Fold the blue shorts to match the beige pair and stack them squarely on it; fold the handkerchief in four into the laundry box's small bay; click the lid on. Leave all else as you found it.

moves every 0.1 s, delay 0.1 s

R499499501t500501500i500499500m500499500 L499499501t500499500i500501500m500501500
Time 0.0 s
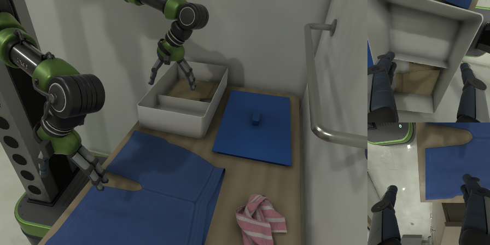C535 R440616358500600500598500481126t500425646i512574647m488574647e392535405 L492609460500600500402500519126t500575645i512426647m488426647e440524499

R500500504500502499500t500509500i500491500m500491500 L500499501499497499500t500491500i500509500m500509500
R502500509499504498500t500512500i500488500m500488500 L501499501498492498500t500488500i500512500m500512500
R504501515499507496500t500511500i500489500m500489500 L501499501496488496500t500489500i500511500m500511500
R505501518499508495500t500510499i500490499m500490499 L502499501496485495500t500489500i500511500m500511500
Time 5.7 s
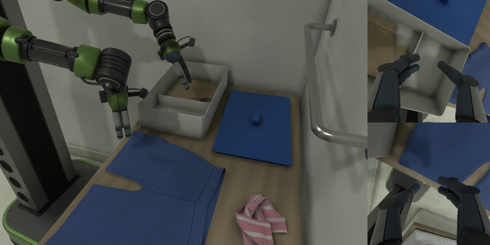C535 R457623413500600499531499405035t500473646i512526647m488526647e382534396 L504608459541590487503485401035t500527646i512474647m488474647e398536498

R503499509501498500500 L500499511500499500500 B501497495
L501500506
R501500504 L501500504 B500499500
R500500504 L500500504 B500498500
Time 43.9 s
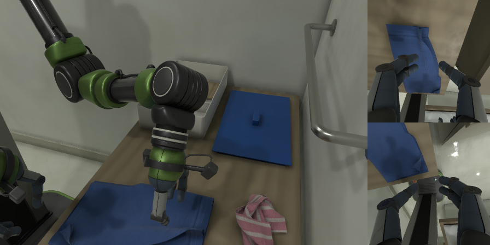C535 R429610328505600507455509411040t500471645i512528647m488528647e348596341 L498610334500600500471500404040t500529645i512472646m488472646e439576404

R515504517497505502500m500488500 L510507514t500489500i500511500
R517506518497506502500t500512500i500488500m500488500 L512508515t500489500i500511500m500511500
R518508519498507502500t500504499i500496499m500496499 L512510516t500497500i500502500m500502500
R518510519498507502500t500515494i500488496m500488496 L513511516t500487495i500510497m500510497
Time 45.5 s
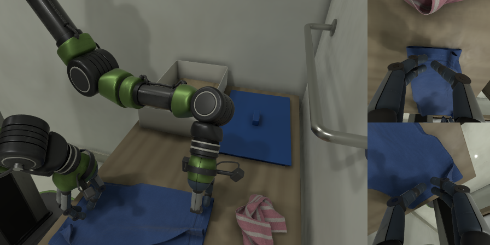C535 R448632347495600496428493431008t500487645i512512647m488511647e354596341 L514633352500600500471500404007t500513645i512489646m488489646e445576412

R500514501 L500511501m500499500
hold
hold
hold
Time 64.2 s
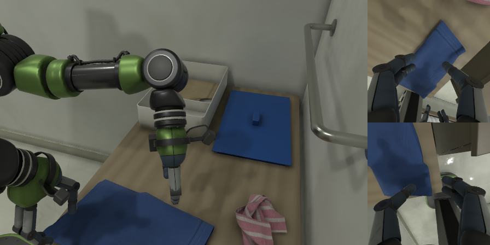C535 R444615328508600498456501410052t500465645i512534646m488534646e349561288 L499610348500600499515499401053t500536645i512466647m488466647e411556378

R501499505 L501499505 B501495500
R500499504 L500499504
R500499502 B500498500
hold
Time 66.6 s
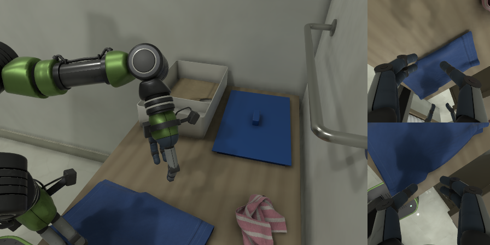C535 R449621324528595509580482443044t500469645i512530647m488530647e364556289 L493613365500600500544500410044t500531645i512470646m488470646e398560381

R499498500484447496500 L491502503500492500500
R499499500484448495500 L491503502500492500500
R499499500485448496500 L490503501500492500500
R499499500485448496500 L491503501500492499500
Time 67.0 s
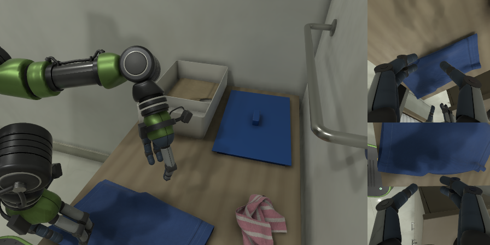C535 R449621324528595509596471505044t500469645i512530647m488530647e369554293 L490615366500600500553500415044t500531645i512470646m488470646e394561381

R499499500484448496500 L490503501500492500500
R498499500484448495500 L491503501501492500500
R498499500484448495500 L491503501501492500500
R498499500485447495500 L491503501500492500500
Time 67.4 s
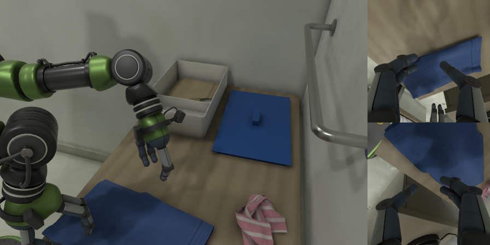C535 R449621324528596509571473565044t500469645i512530647m488530647e367554297 L487616366500600500561500420044t500531646i512470646m488470646e390562381

R499500500484447495500 L491504501500492500500
R499500500484447495500 L491504501500492500500
R498500499484448495500 L491504500500492499500
R499499499485450496500 L492504501500492499500
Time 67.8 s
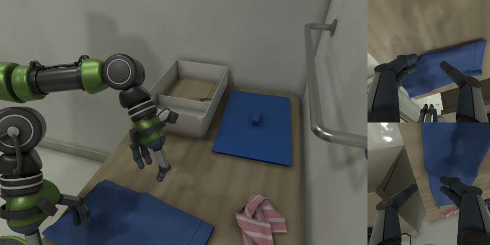C535 R450621324528596510515486598044t500469645i512530647m488530647e360557296 L484618366500600500568500427044t500531645i512470646m488470646e386562381

R501500501488460498500 L492505500500492500500
R503502503492471501500 L492505500500493500500
R506503504495479503500 L493505498500494500500
R507504505496482504500 L493505497500495500500
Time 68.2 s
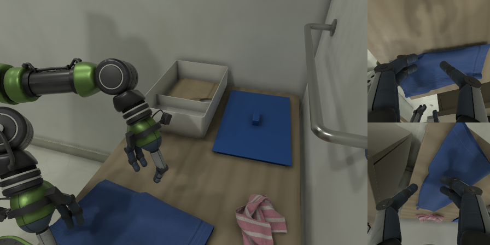C535 R450622325524597509474497597044t500469645i512530647m488530647e357558296 L482620366500600500574500433044t500531645i512470646m488470646e382563381

R507503505496482504500 L492506495500495500500
R506503505496482504500 L492505495500495500500
R506504505496482505500 L491505494500495500500
R507504505496482505500 L492505493500495499500
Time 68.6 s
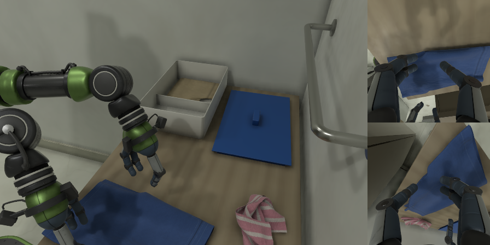C535 R453624327517598509454500589044t500469645i512530647m488530647e360556297 L480622365500600500578500438044t500531645i512470646m488470646e380563381

R508504506496481505500 L492506492500495500500
R507504505496481504500 L493506492500495500500
R507503505496481504500 L493506491500495500500
R506504505496482504500 L492506491500496499500
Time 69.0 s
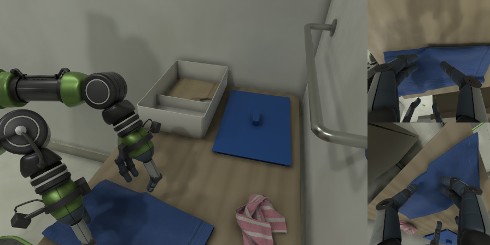C535 R456625329509599506435501576044t500469645i512530647m488530647e364555299 L478624362500600500582500443044t500531645i512470646m488470646e377563381

R507503506496482504500 L492506491500496500500
R507503506496482504500 L493506492500496500500
R506503505496482504500 L494505492500496500500
R506503504496484504500 L494505492500496500500
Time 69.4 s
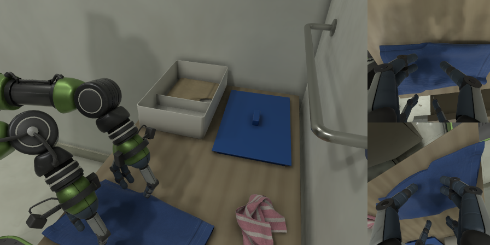C535 R458627331503600502420501560044t500469645i512530647m488530647e368553301 L475627359500600500585500447045t500531645i512470646m488470646e375563381

R504502503497489503500
L497501497
hold
hold
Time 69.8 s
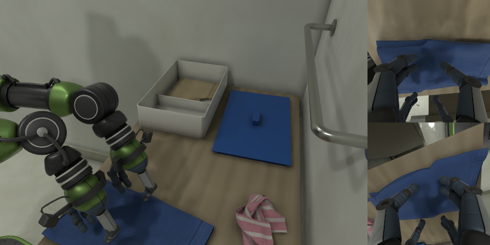C535 R459628332500600499414500552044t500469645i512530647m488530647e370551302 L475627358500600500586500449045t500531645i512470646m488470646e375563381

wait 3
R498499499 L499499499
hold
hold
R499499499
hold
hold
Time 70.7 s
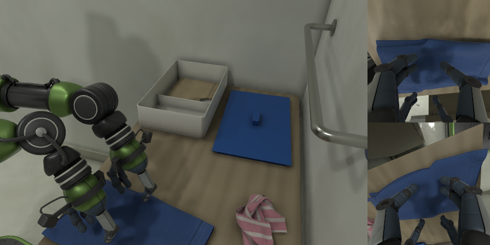C535 R459627332500600500414500552044t500469645i512530647m488530647e370552302 L475627357500600500586500449045t500531645i512470646m488470646e375563381

R499504500 L499505499
R499510500 L499510499
R500515499 L500515499
R501517499 L500517500501500499500
R501518499501500500500 L501517500
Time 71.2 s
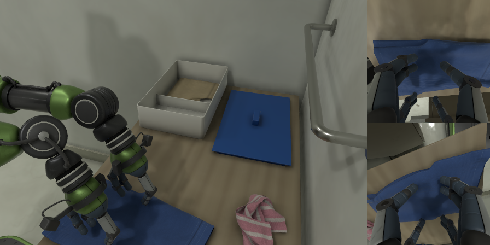C535 R459631332500600500414500552044t500469645i512530647m488530647e371551302 L475631357500600500586500449045t500531645i512470646m488470646e376563381

R500516499 L500516500
R499510500 L500510499
hold
hold
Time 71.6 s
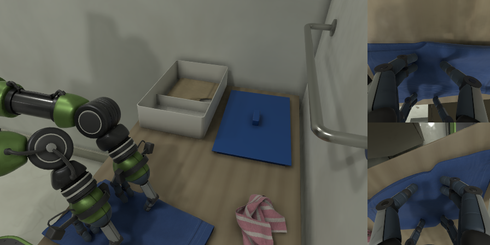C535 R460636332500600500414500552044t500469645i512530647m488530647e373549303 L475636357500600501586500449045t500531646i512470646m488470646e376563381

hold
hold
R499501499 L499501500
R499502499 L499502500
R499503499 L499503500
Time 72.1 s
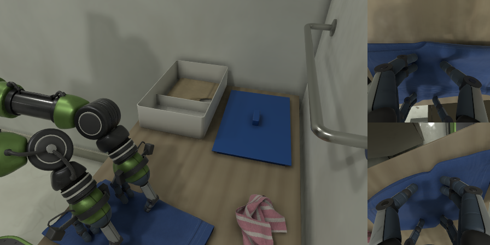C535 R460637332500600500414500552044t500469645i512530647m488530647e373549303 L475637357500600501586500449045t500531646i512470646m488470646e377563381

R499504500 L499503500
R499504500 L499504500
R499503500 L499504500
R499503499 L499504500
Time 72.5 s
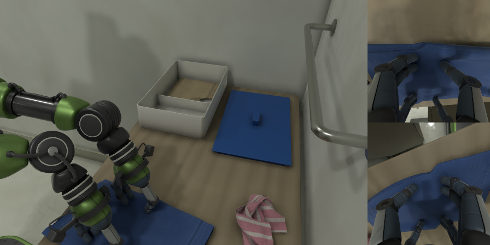C535 R460638332500600500414500552044t500469645i512530647m488530647e374549304 L475638357500600501586500449045t500531645i512470646m488470646e377563381

Lm500500501
Ri500501500
R499502500
hold
Rt500499501 Li500500501m500499501
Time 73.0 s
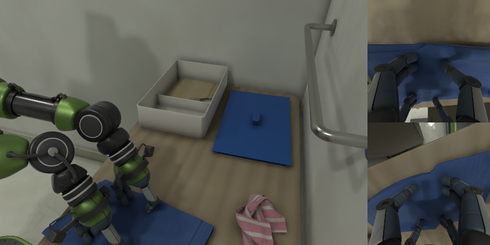C535 R460638332500600501414499552045t500469646i512530647m488530647e374549304 L475638357500600501586500449045t500531645i512470646m488470646e377563381

Rm500500499 L498502500t500501500
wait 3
Rt500505500i500495500m500496501 Lt500496500i500505500m500505500
hold
Rt500506500 Lt500495500i500505500m500505500
Rt500506500i500495500m500495500 Lt500495500i500505500m500505500
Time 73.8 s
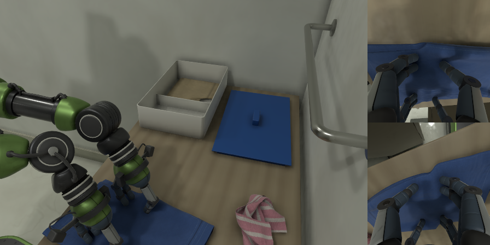C535 R460638332500600500414500552039t500472646i512528647m488528647e374549304 L475638357500600501586500449039t500529645i512473647m488472647e377563381

Rt500506500i500495500m500495500 Lt500495500i500505500m500505500
R498503499t500506500i500495500m500495500 Lt500495500i500505500m500505500
Rt500506500i500495500m500495500 Lt500495500i500505500m500505500
R498502499t500506500i500495500m500495500 Lt500495500i500505500m500505500
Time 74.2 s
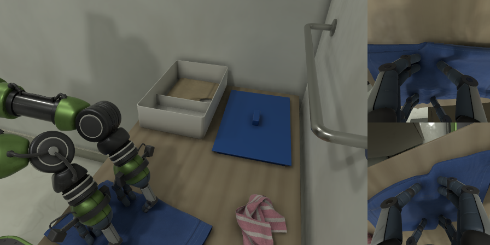C535 R460638332500600501414500552029t500478646i512524647m488524647e374549304 L475638357500600501586500449030t500524645i512477647m488477646e377563381

Rt500506500i500495500m500495500 Lt500495500i500505500
Rt500506500i500495500m500495500 L499503499t500495500i500505500m500504500
R498503499t500506500i500495500m500495500 Lt500495500i500505500m500504500
Rt500506500i500495500m500495500 Lt500495500i500505500m500504500
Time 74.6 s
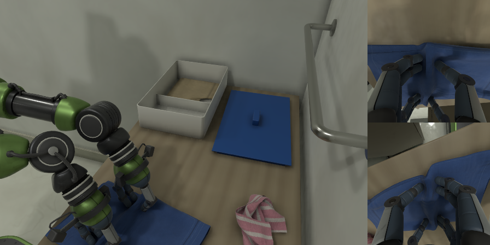C535 R460638332500600501414500552019t500483646i512519647m488520647e374549304 L475638357500600501586500449022t500519646i512481647m488481646e377563381

Rt500506500i500495500m500495500 L498502500t500495500i500505500m500504501
Rt500504500i500495500m500495500 Lt500494500i500505500m500504501
R498503499t500500499i500494500m500494500 L498503500t500494500i500505500m500504500
R498502499i500494499m500494499 Lt500493500i500506500m500506500
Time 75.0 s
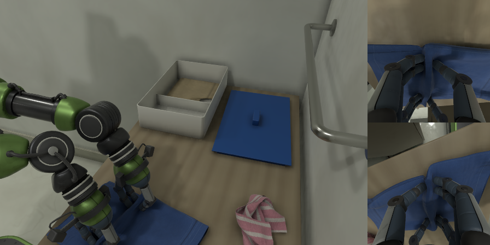C535 R460638332500600501414500552012t500488646i512516647m488516647e374549304 L475638357501600501586500449014t500515646i512484647m488484647e377563381

Ri500493499m500493499 Lt500498499i500506500
Ri500493499m500494499 L498503500i500502499m500506499
R499503499m500494500 L498503500t500490496i500507497m500506497
Ri500494500m500494500 Lt500476489i500517493m500516493
